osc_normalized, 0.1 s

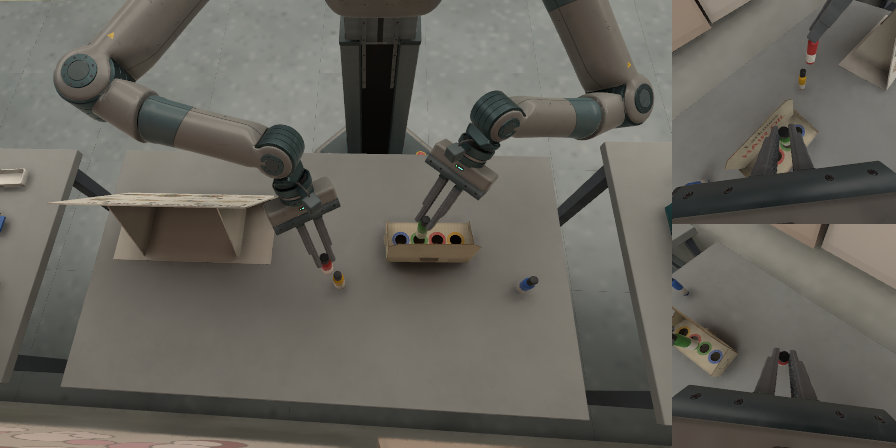R 632 -109 1048, 43 23 -87, 47 -88 -1, 18. L 533 105 1020, 44 -38 -81, -64 -77 1, 18. Base. Camera 879 -19 1858, -37 -8 -93, -5 100 -6

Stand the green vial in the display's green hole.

[0.000, 0.000, 0.000, 0.000, 0.000, 0.000, 0.81, -0.005, 0.002, -0.055, 0.000, 0.000, 0.000, 0.81, 0.000, 0.000, 0.000]
